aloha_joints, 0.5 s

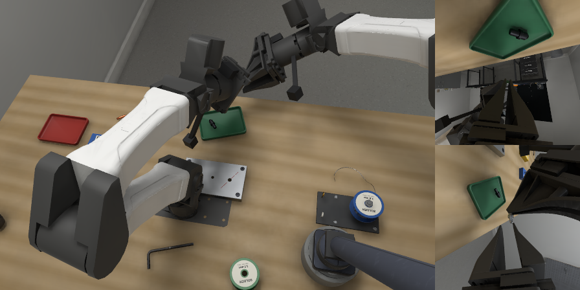R joints 47 50 68 17 42 51, 337 212 77, -22 86 -47, -16 44 88, 22. L joints 12 -44 155 18 82 -22, 303 243 74, 72 -29 -63, 52 83 21, 7. Camera -165 126 662, 49 17 -85, 20 -98 -8
[0.204, -0.768, 2.711, 0.320, 1.435, -0.392, 0.09, 0.815, 0.877, 1.185, 0.291, 0.731, 0.886, 0.29]

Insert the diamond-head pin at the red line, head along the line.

[0.204, -0.768, 2.712, 0.320, 1.436, -0.392, 0.00, 0.837, 0.874, 1.208, 0.252, 0.740, 0.900, 0.29]
